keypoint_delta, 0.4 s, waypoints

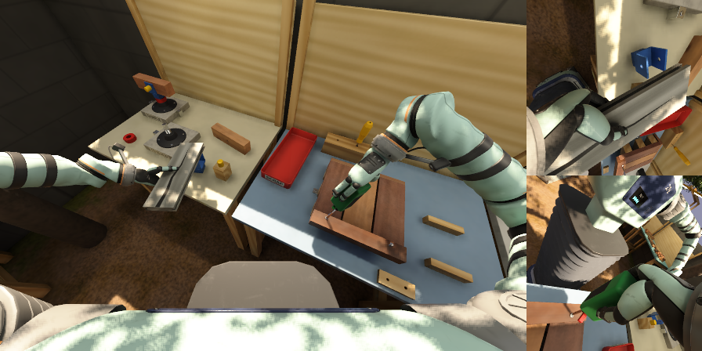R 210 373 214, -1 100 1, -88 0 -48, 36, tips 14 15 105, 17 63 105, 2 63 105. L -285 467 347, 93 2 37, 0 -100 4, 15, tips 13 -25 104, 17 -53 105, 4 -53 105. Base. Head 0 52. Camera 1456, 0 81 58, 100 0 0

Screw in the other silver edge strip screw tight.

R527478488492499488513499513t502532489i500478493m501490497 L500500500500513499500484500t504472488i499523490m500510496 B500500500 E501499
